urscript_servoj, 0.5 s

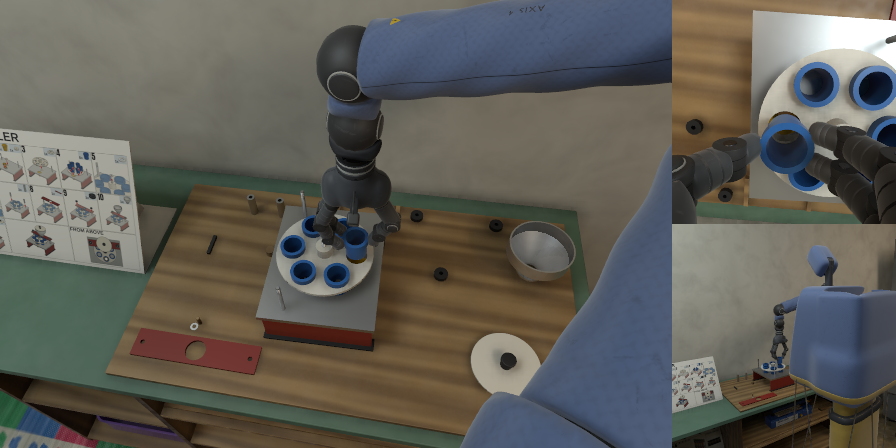R joints 106 41 -116 119 -71 3 82, 654 -204 204, 0 0 -100, 10 99 0, 38, tips 0 -30 176, 15 31 177, -15 30 178. Torso joints 839. Camera 141 -215 907, 61 6 -79, 4 -100 -4
servoj([1.8453, 0.7144, -2.0242, 2.0790, -1.2396, 0.0454, 1.4305])
rq_move(192)
set_thumb([0.000, -0.030, 0.176])
set_index([0.015, 0.031, 0.177])
set_middle([-0.015, 0.030, 0.178])
set_torso([0.839])

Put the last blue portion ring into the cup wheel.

servoj([1.8194, 0.7141, -2.0304, 2.0724, -1.2276, 0.0186, 1.4233])
rq_move(217)
set_thumb([0.000, -0.014, 0.171])
set_index([0.015, 0.017, 0.174])
set_middle([-0.015, 0.015, 0.173])
